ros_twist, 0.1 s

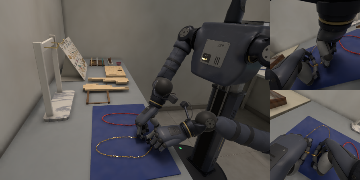R 502 94 812, -11 31 -94, 97 -15 -17, 0, tips 18 36 106, 19 54 108, 7 44 65, -10 42 57, -22 41 52. L 512 128 814, 33 -32 -89, -93 7 -37, 0, tips 19 -36 106, 20 -54 108, 7 -45 63, -10 -43 56, -22 -42 51. Base. Camera 803 482 1249, -44 -79 -42, -89 46 8

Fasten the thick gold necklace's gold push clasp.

right_twist: {linear: {x: 0.006, y: 0.006, z: 0.009}, angular: {x: -0.32, y: 0.01, z: 0.01}}
right_gripper: {position: 0.000}
right_thumb: {thumb_x: 0.000, thumb_y: 0.000, thumb_z: 0.000}
right_index: {index_x: 0.000, index_y: 0.000, index_z: 0.000}
right_middle: {middle_x: 0.000, middle_y: 0.000, middle_z: 0.000}
right_ring: {ring_x: 0.000, ring_y: 0.000, ring_z: 0.000}
right_little: {little_x: 0.000, little_y: 0.000, little_z: 0.000}
left_twist: {linear: {x: -0.004, y: -0.009, z: 0.002}, angular: {x: 0.33, y: -0.04, z: 0.06}}
left_gripper: {position: 0.000}
left_thumb: {thumb_x: 0.000, thumb_y: 0.000, thumb_z: 0.000}
left_index: {index_x: 0.000, index_y: 0.000, index_z: 0.000}
left_middle: {middle_x: 0.000, middle_y: 0.000, middle_z: 0.000}
left_ring: {ring_x: 0.000, ring_y: 0.000, ring_z: 0.000}
left_little: {little_x: 0.000, little_y: 0.000, little_z: 0.000}
cmd_vel: {linear: {x: 0.000, y: 0.000}, angular: {z: 0.00}}
